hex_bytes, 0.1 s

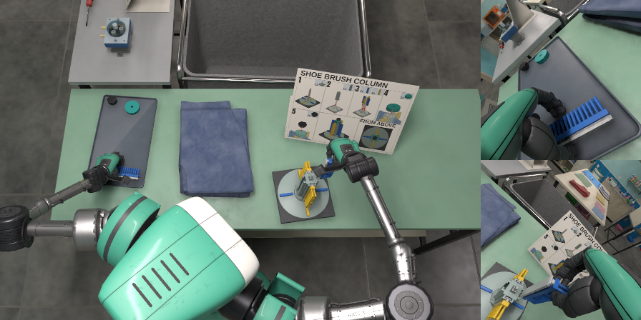R 290 1194 460, 2 100 -1, -11 2 99, 10, tips 14 34 124, 23 59 125, 5 59 125, -10 43 56, -22 42 51. L -443 1511 539, 0 100 0, -7 0 -100, 54, tips 15 -12 125, 24 -81 126, 6 -81 125, -10 -40 66, -21 -39 59. Base. Camera 1531, 1 93 36, 100 -1 0

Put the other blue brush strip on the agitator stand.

800800800800800800FFF80080080080080080080080080080080080080080080080380380C800800800715800800800800800800800800800800800800800800800800800800
